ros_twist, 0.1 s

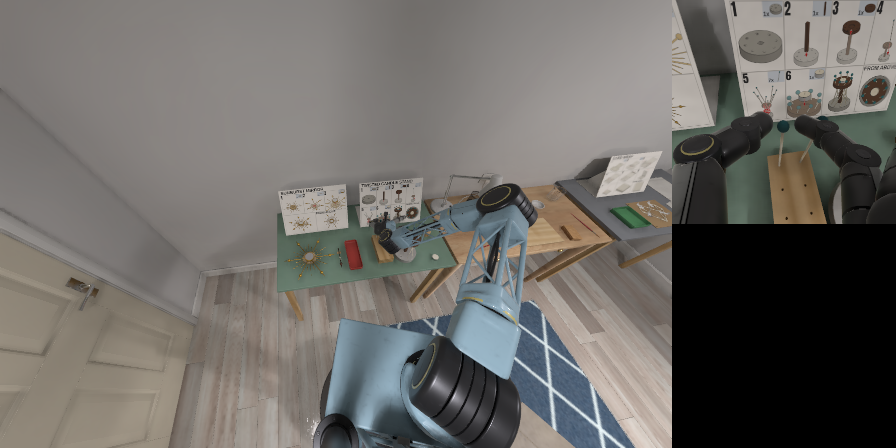R 838 106 1004, 85 12 -52, 14 -99 1, 22, tips 0 -24 176, 30 125 157, 0 21 178, -30 125 157. Base. Camera 13 218 2011, 60 11 -79, 18 -98 0

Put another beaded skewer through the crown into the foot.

twist: {linear: {x: 0.000, y: 0.000, z: 0.000}, angular: {x: 0.00, y: 0.00, z: 0.00}}
gripper: {position: 0.017}
thumb: {thumb_x: 0.000, thumb_y: -0.042, thumb_z: 0.018}
index: {index_x: 0.000, index_y: 0.020, index_z: -0.030}
middle: {middle_x: 0.000, middle_y: 0.069, middle_z: 0.028}
ring: {ring_x: 0.000, ring_y: 0.030, ring_z: -0.039}
cmd_vel: {linear: {x: 0.000, y: 0.000}, angular: {z: 0.00}}
